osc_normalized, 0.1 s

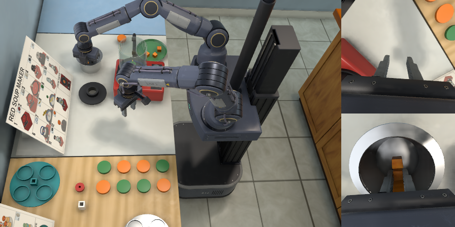R 658 -160 885, 0 0 -100, -96 27 0, 20. L 461 180 1013, 0 0 -100, 71 71 0, 38. Base. Camera 442 945 2168, -11 -54 -83, -99 6 9

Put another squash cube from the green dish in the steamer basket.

[0.000, 0.000, 0.000, 0.000, 0.000, 0.000, 0.37, 0.000, 0.000, 0.000, 0.000, 0.000, 0.000, 0.30, 0.000, 0.000, 0.000]
